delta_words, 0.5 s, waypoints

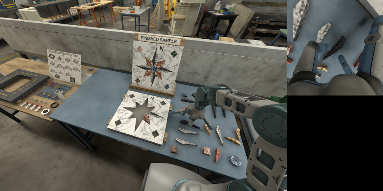R 304 644 371, 0 100 0, 45 0 89, 36, tips 0 -28 157, 124 0 138, 0 28 157, -124 0 138. Base. Camera 692, 0 73 68, 100 0 0

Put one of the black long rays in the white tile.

R right 2 down 10 tipaway 0 close 6t500505500i500500500m500496500r500500500 B500500500
